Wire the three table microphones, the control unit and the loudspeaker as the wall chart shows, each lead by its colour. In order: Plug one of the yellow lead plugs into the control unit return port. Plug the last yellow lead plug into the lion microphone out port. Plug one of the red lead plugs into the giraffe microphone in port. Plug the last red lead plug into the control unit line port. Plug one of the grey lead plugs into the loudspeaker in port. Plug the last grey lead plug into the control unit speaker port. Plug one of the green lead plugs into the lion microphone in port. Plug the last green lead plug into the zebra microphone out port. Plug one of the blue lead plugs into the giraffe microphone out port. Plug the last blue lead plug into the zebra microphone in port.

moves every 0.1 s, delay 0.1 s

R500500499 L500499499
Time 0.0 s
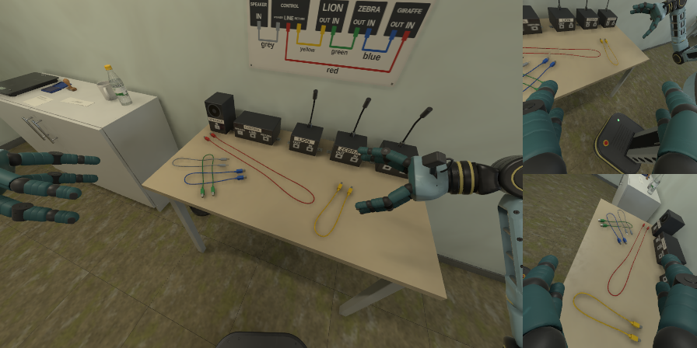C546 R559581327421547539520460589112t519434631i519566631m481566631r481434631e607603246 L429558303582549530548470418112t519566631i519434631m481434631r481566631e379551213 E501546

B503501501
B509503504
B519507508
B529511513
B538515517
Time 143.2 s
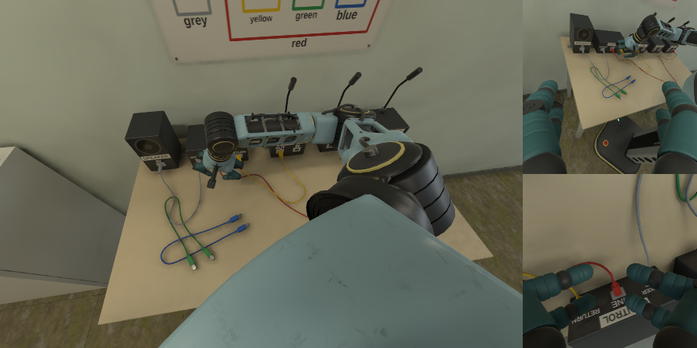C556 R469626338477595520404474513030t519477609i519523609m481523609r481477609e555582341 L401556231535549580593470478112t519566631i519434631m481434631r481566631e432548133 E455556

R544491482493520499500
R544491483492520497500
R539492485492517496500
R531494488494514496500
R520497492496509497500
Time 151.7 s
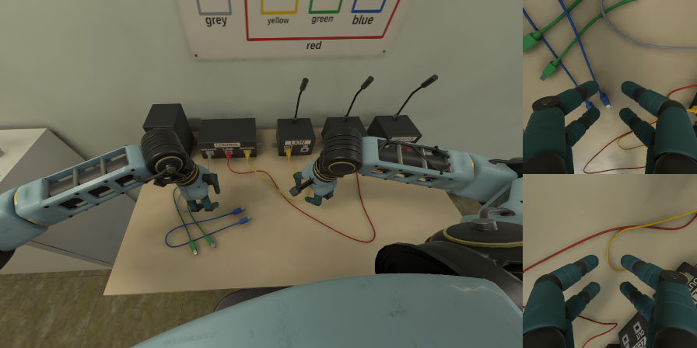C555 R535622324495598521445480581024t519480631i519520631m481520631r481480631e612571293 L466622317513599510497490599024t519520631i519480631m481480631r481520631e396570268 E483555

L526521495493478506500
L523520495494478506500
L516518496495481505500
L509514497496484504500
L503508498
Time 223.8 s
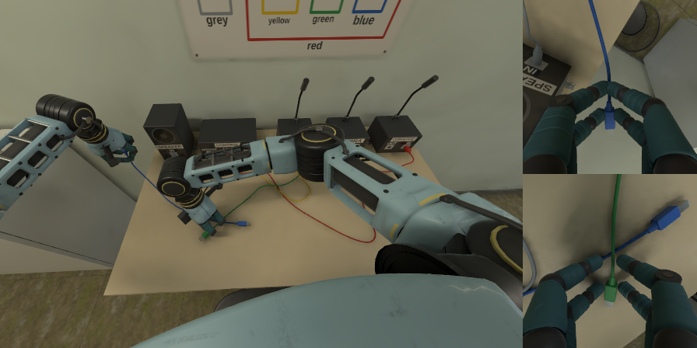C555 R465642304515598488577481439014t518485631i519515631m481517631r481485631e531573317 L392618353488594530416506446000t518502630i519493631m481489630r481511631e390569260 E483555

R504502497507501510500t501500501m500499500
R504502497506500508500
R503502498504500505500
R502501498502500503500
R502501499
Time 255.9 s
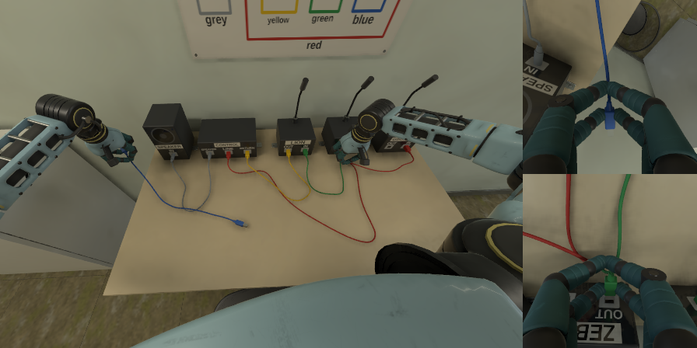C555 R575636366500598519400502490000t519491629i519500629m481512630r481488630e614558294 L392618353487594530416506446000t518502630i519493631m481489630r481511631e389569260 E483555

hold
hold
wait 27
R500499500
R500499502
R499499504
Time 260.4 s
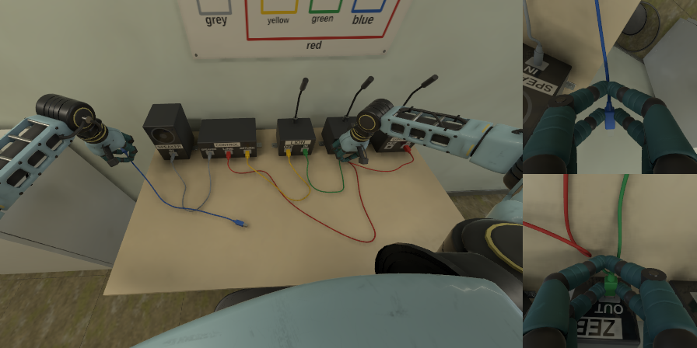C555 R575636369500598522401502490000t519491629i519500629m481512630r481488630e613559295 L392618354487594530416506446000t518502630i519493631m481489630r481511631e389569261 E483555

R499499507
R499499509
R500500510
R500500511
hold
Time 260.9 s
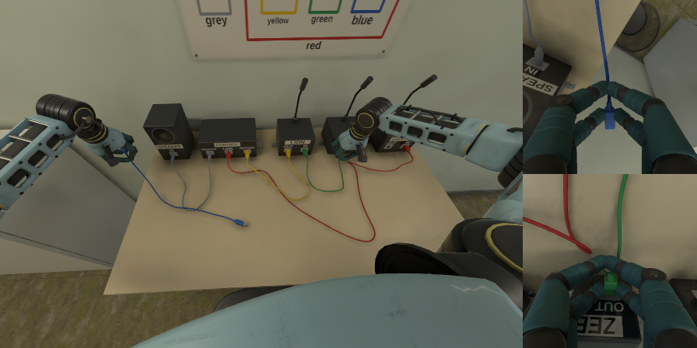C555 R575636371500598521401502490000t519491629i519500629m481513630r481488630e612559297 L392618354487594531416506446000t518502630i519493631m481489630r481511631e389569262 E483555

Rr500539470
hold
hold
hold
hold
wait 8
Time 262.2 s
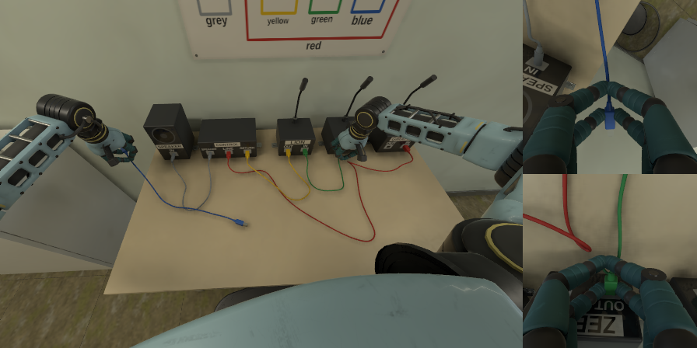C555 R575637372500598521401503490000t519491629i519500629m481513630r481488630e612559298 L392618354487594531416506446000t518502630i519493631m481489630r481511631e390569262 E483555

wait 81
R500499501500500500500
R500499497i500465468m500460470
R500499497t499518490i500475480m500469480r500530481
R500499497t499502499i500499496m500489495r500510495
Rt500491501i500517501m500505500r500494500
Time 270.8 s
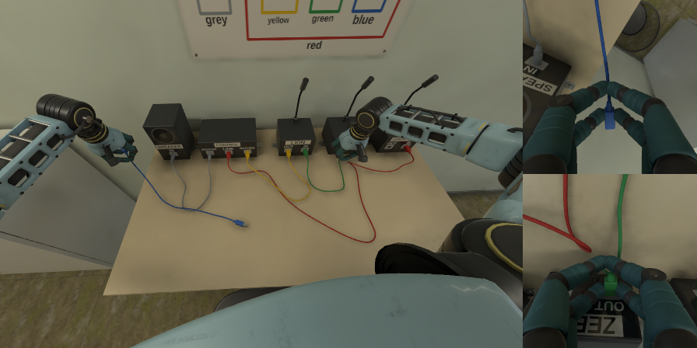C555 R575636370500598521401503490000t519491629i519500629m481513630r481488630e612559296 L392618354487594530416506446000t518502630i519493631m481489630r481511631e390569261 E483555

Rt500489502i500521502m500508501r500491501
Ri500522502m500508500r500491501
Ri500511501
Ri500503500m500502500r500498500
Ri500498500
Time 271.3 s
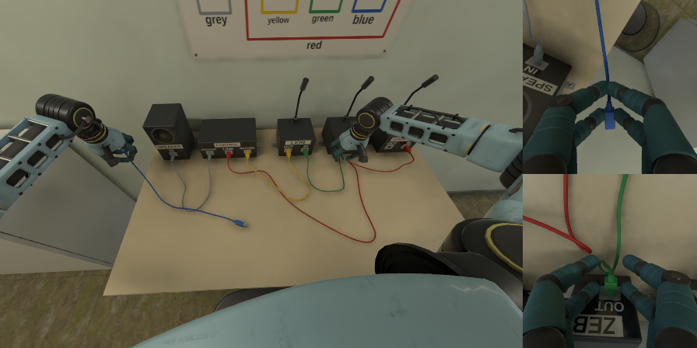C555 R575636370500598521401502490026t519480631i519522631m481521631r481479631e613559295 L392618353487594530416506446000t518502630i519493631m481489630r481511631e389569260 E483555

Rm500499500r500501500
R499498499
R500493498
R499488496
R498483494
R495480492
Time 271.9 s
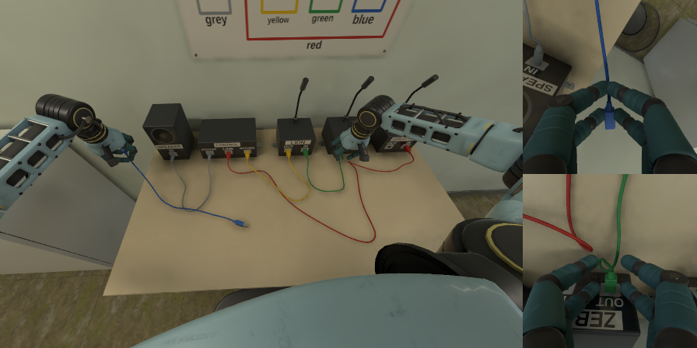C555 R575634369500598521401503490024t519480631i519520631m481520631r481480631e613558295 L392618353487594530416506446000t518502630i519493631m481489630r481511631e389569260 E483555

R494480492
R493483493
R495489495
hold
hold
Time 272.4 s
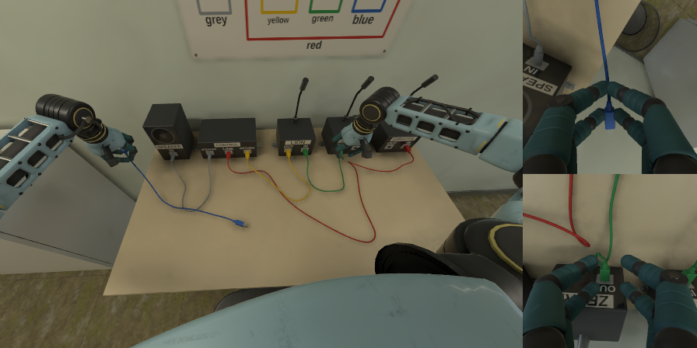C555 R573627367500598521401503490024t519480631i519520631m481520631r481480631e615557293 L392618353487594530416506446000t518502630i519493631m481489630r481511631e389569260 E483555

hold
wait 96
R491499495500505501500
R481500490501510503500
R468500485502515505500
R460501482502519507500
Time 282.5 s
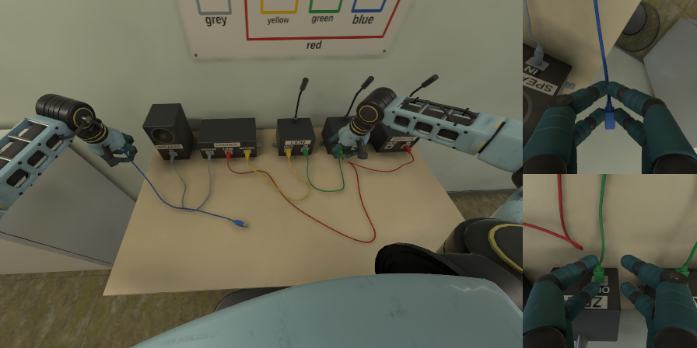C555 R569627365500598522400501496024t519480631i519520631m481520631r481480631e614557293 L392618353487594530416506446000t518502630i519493631m481489630r481511631e389569260 E483555

R455500480502521509500
R453500479502522509500
R453500479502522509500e492503512
R453501479502523509500
R453500480502523510500
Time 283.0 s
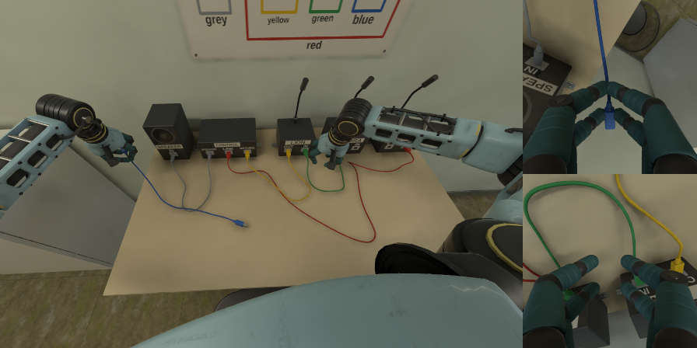C555 R551628357496597525404489527024t519480631i519520631m481520631r481480631e612558296 L392618353487594530416506446000t518502630i519493631m481489630r481511631e389569260 E483555

R454500480501523510500
R454500480501522510500
R454500480501522510500
R454500480501522511500
R454499479501522511500
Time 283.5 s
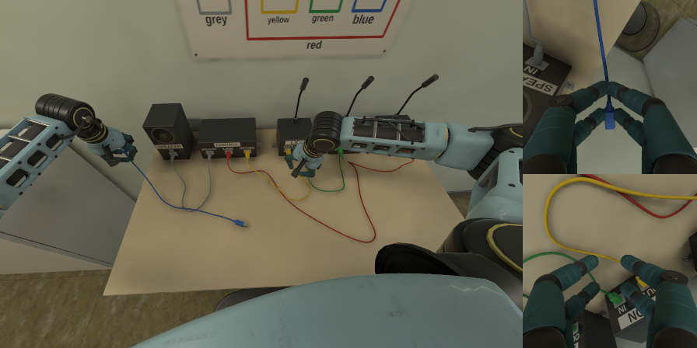C555 R531628349492595530421476556024t519480631i519520631m481520631r481480631e606562303 L392618353487594530416506446000t518502630i519493631m481489630r481511631e389569260 E483555

R456500476500523509500
R457500473499523507500
R459501469498524505500e463516522
R461502467498524504500e459516521
R462502465498524503500
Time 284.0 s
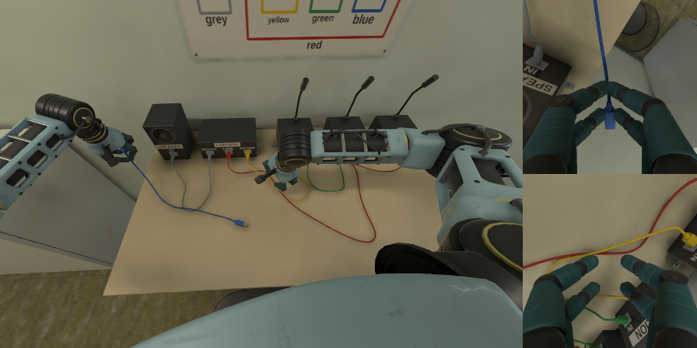C555 R512628339492594532447469579024t519480631i519520631m481520631r481480631e594569312 L392618353487594530416506446000t518502630i519493631m481489630r481511631e390569260 E483555

R462502464498524502500
R462502464498524502500
R462502465498524502500
R463503465499524502500
R463502465499524502500
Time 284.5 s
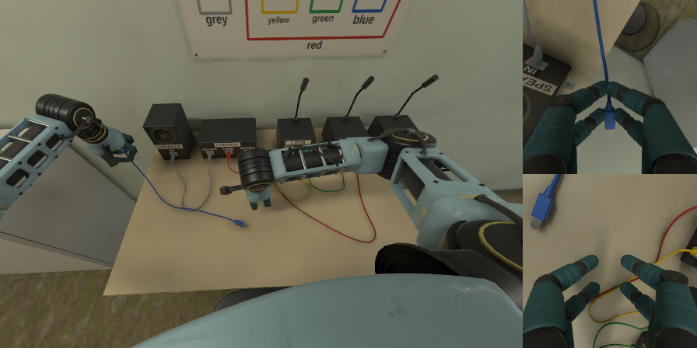C555 R495630323501595530483470594024t519480631i519520631m481520631r481480631e570579319 L392618353487594530416506446000t518502630i519493631m481489630r481511631e390569260 E483555

R464503464500524502500e446514499
R464502465501524503500e446505499
R468504468501524503500e450495500
R472506473502524503500e456491500
R482508482501521503500e469489501
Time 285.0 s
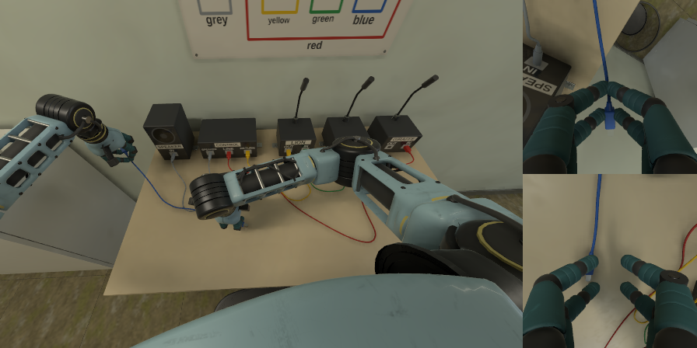C555 R482631310508595529514470594024t519480631i519520631m481520631r481480631e551582318 L392618353487594530416506446000t518502630i519493631m481489630r481511631e390569260 E483555

R490509490502516503500e482494500
R497506496501510503500
hold
hold
hold
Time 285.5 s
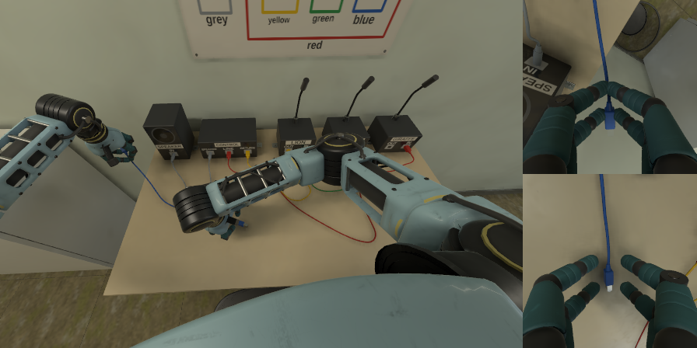C555 R478634306511595529533469589024t519480631i519520631m481520631r481480631e543580318 L392618353487594530416506446000t518502630i519493631m481489630r481511631e390569260 E483555

hold
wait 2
R502500500
R503500500
hold
hold
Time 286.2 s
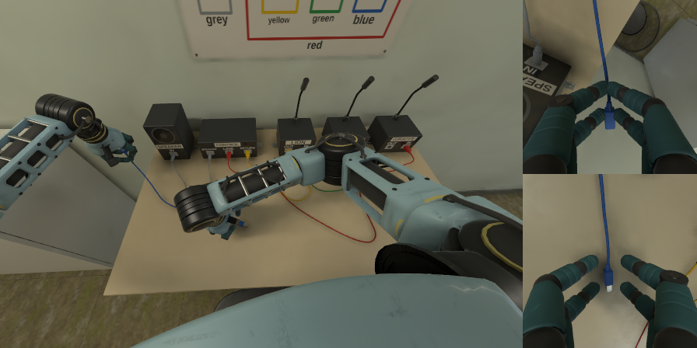C555 R478634306511595529533469589024t519480631i519520631m481520631r481480631e543580318 L392618353487594530416506446000t518502630i519493631m481489630r481511631e390569260 E483555

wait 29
R500503499t500505500i500496500m500496500r500505500
R499507499
R498511498i500496500m500496500
R498511498t500503499i500496499m500496499r500505499
R499511498t500507497i500489496m500489496r500511496
